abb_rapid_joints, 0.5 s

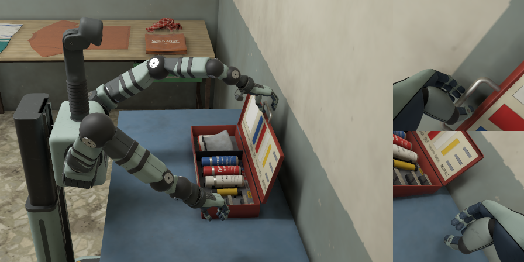R joints 166 29 -19 121 -14 -5 -48, 490 -310 154, 16 7 -99, 93 33 17, 19, tips 12 23 104, 18 55 105, 4 55 106, -11 55 102. L joints 126 6 53 47 46 -8 -38, 739 118 301, 34 -1 -94, -94 0 -34, 26, tips 12 -20 104, 18 -58 105, 3 -59 106, -11 -59 102. Torso joints 660. Base. Camera 316 -1406 1132, 8 85 -52, 100 -8 3
T_ROB_R: MoveAbsJ [166.4,29.5,-18.9,120.6,-14.2,-4.6,-48.0], vmax, fine, tool0;
T_ROB_R: g_MoveTo 19.4;
T_ROB_R: Set_thumb [12.1,23.1,104.2];
T_ROB_R: Set_index [17.5,54.9,105.4];
T_ROB_R: Set_middle [3.7,55.4,105.6];
T_ROB_R: Set_ring [-10.8,55.3,102.4];
T_ROB_L: MoveAbsJ [125.7,6.3,52.9,47.3,46.1,-8.0,-38.3], vmax, fine, tool0;
T_ROB_L: g_MoveTo 26.0;
T_ROB_L: Set_thumb [12.3,-19.8,104.3];
T_ROB_L: Set_index [17.6,-58.5,104.9];
T_ROB_L: Set_middle [3.4,-58.5,105.6];
T_ROB_L: Set_ring [-10.7,-59.4,102.4];
Set_torso [659.8];
Set_base [0.0,0.0,0.0];

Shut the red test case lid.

T_ROB_R: Set_thumb [12.1,22.3,104.2];
T_ROB_R: Set_middle [3.7,55.3,105.5];
T_ROB_R: Set_ring [-10.8,55.3,102.5];
T_ROB_L: MoveAbsJ [125.0,6.6,52.8,48.0,45.3,-7.1,-37.9], vmax, fine, tool0;
T_ROB_L: g_MoveTo 26.4;
T_ROB_L: Set_thumb [12.1,-19.6,104.3];
T_ROB_L: Set_index [17.5,-58.9,104.9];
T_ROB_L: Set_middle [3.4,-59.2,105.4];
T_ROB_L: Set_ring [-10.8,-59.1,101.6];
Set_base [-0.2,0.0,0.0];
